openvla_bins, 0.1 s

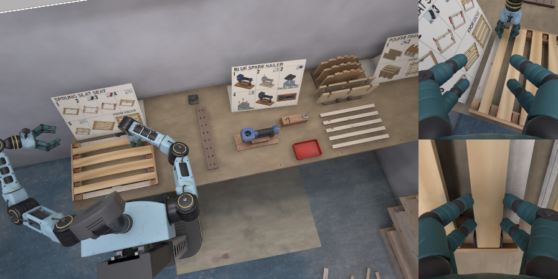R -420 -2 1424, -4 32 95, -21 -93 31, 32, tips 19 -24 131, 19 24 131, -19 24 131, -19 -24 131. L -738 -16 1164, 72 -19 67, 47 84 -28, 51, tips 19 34 131, 19 -33 131, -19 -34 131, -19 34 131. Base. Camera 1400, 1 -32 -95

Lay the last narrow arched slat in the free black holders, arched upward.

128 128 128 128 128 128 39 128 117 132 128 146 138 128 146 138 128 110 137 128 128 128 128 128 128 117 128 128 128 128 128 128 128 128 128 128 128 128 128 128 128
